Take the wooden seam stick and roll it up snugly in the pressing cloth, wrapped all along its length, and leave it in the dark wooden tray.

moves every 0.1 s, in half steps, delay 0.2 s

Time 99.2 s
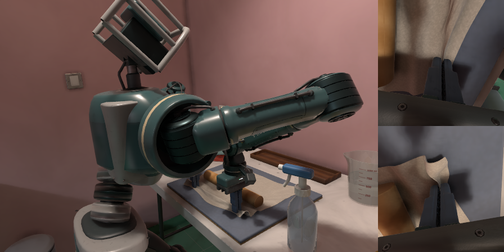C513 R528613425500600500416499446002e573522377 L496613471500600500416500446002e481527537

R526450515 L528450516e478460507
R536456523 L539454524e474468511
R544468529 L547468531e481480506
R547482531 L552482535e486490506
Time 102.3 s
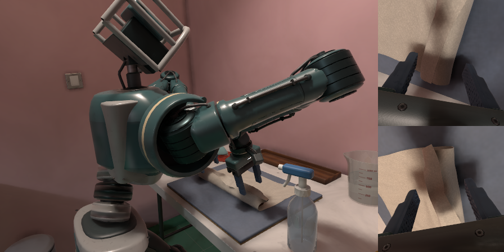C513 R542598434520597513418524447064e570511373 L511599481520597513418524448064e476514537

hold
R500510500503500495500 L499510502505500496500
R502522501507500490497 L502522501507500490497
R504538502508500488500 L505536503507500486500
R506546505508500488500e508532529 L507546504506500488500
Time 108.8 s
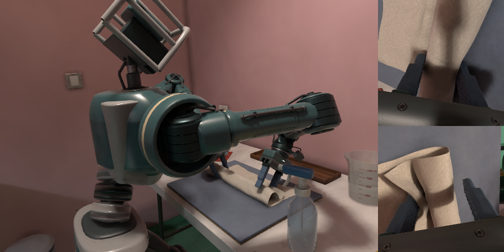C513 R554606442451581468431442456060e573532391 L524609489526595517420531449043e480517536

R505500503521500468500 L504498502478500534500
R505500503521500468500 L504500502476498533500
R506502505522500466500 L504500502476500533500
R505502503522500466500e496468478 L504500502479500532500
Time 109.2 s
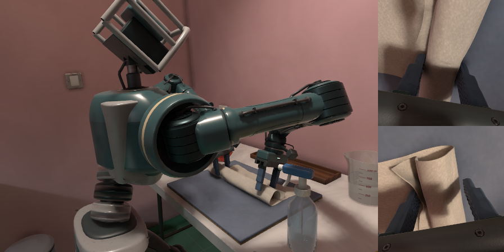C513 R556606442473595482420468449060e573525383 L525609490502600502416503446043e479518537

R505500503521500468500 L502500501479500532500
R505500503521500468500 L502500501479500532500
R505502503521500468500 L503500504478500534500
R505502503521500468500 L504498502478500534500
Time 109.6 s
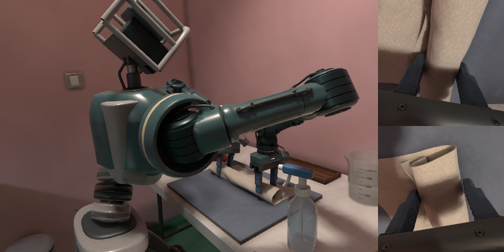C513 R557607443498600498416497446060e572519379 L526609490478597486419474448043e482525536

R505502503522500466500 L504496502479500532500
R506504505521498468500 L504492502479500532500
R508508506518498473500e504522500 L502492501481500528500
R508510506514500478472e508538497 L502494501485500521500
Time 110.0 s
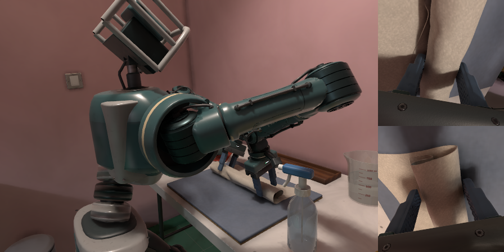C513 R558607444525596516419529448060e572517377 L527608491453583470430444455043e489535531

R507506504509502487500 L504496502492500512500
R505502503
L502500501498500499500
L502500501498502499500
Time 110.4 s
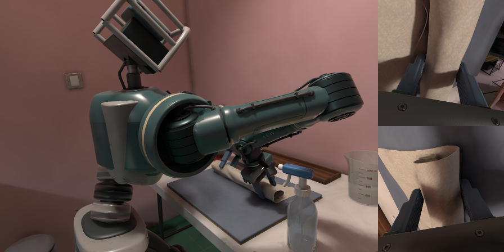C513 R559609445537590524424544452044e573522376 L528607491443573463439432460043e492538528

hold
L500500500
hold
hold
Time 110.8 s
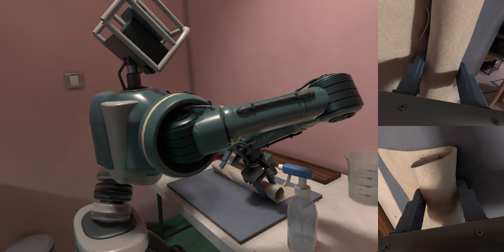C513 R560609445537590524424544452043e573522376 L528607492443573463439432460043e492539528

R502500501494500508500 L504496505505502491510
R504502502489500517500 L510492507512502481518
R504500502483500525500 L510494507516500472500
R504500502480500530500 L507498504518500469500
R503498504481500533500 L506500505521500468500e475456519
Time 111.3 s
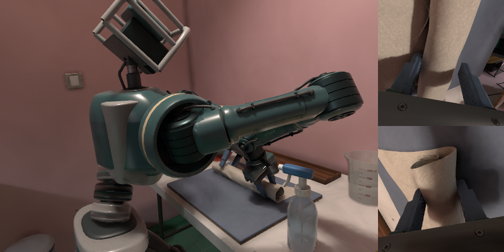C513 R560609445531593520422537450043e573521376 L529606492447578467434438458056e491536530

R503498504481500533500 L507502504521500468500
R503500504481500533500 L505502503521500468500
R503500504479500532500 L504502505520500465500
R504498502479500532500 L505500503520500465500
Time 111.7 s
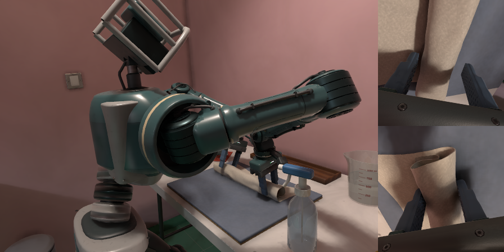C513 R561609446509599505416511446043e573521378 L530606493467592479423461450061e486527534

R501498503481500533500 L505500503521500468500
R501498503480500535500 L505500503521500468500
R504500502478500534500 L507500504522500466500
R504498502479500532500 L504502505522500466500
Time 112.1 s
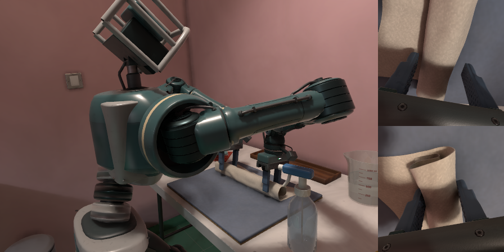C513 R562609446482598489418479447043e573527385 L532607494494600496416493446061e480519536

R504498502479500532500 L505502503521500468500
R504496502479500532500 L507502504521500468500e505480491
R503494504480500530500 L507504504521500468500e509490491
R503492504482500527500 L507506504519500472500e505512503
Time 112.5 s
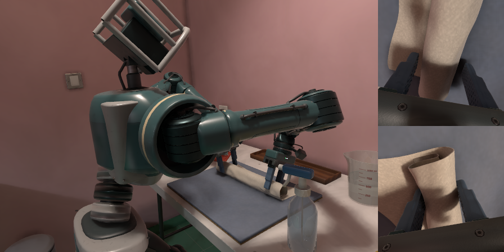C513 R562608447459587474427451453043e572534394 L533607495518598512418522447061e480514535

R504494502486500522500 L507510504514500478471e502534510
R504496502494498512500 L509506505507500486500e500528509
R504498502499498502510 L507502504502500496500
R507496504505500491509 L504500505496500507500
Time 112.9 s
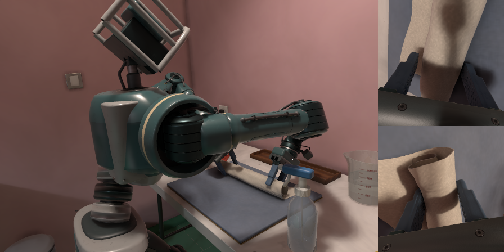C513 R563607447445576465436434459043e570539401 L534609495535591523424542451060e481518536

R511494505511500483512 L503502504491500518500
R511496505517500475500 L503502504485500526500
R508498506520500470500 L503500504480500530500
R506500505521500468500 L503502504478500534500
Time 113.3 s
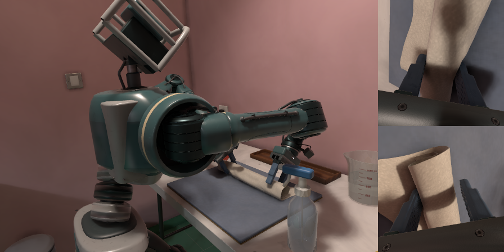C513 R565606448450581468432441456057e571535398 L535609496529594519421535450040e480518536

R507502504521500468500e507460461 L503502504478500534490
R507502504521500468500 L501502503478500534500
R505500503521500468500 L502502501479500532500
R505500503521500468500 L502502501479500532500
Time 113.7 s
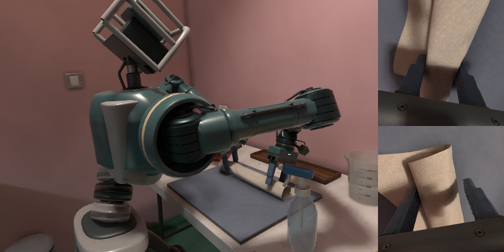C513 R566606449471594481421466449061e572527390 L536609497506600504416507446040e481521536

R505502503521500468500 L502502501478500534500
R505502503521500468500 L502502501478500534500
R505500503521500468500 L501502503478500534500
R505500503521500468500 L501502503479500532500
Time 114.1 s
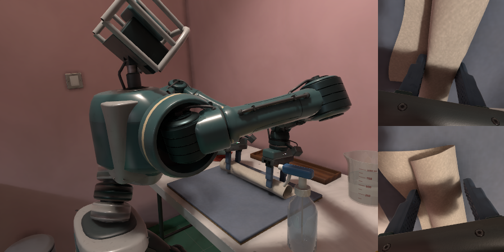C513 R567606450492600495416490446061e573523384 L537609497485598490417482447040e484525535

R505502503521500468500 L502502501479502532500
R505504503521500468500 L502498501478502534500
R507504504521500468500 L502496501481500533500
R508506506519500472500 L502496501484500528500
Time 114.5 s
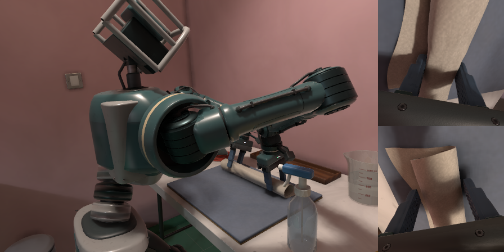C513 R568607451519597512418522447061e572518379 L538608498459587474426452453040e493536528

R508508506514500478472 L502494501486500522500
R507508504506500488500 L501496503492502512500
hold
R491498495 L491498495500500500500
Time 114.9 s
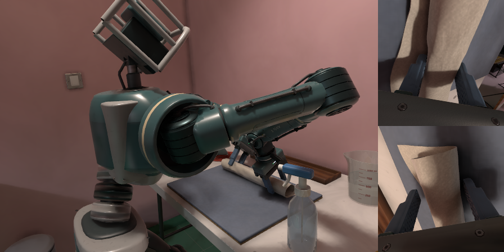C513 R570608452535591523424542451060e572520379 L538608498445575464437434459040e498541522

R478496486 L480500487
R471498483 L473500482
R473502482 L475498483501500498513
R485502490495500509500 L488494492505500491500
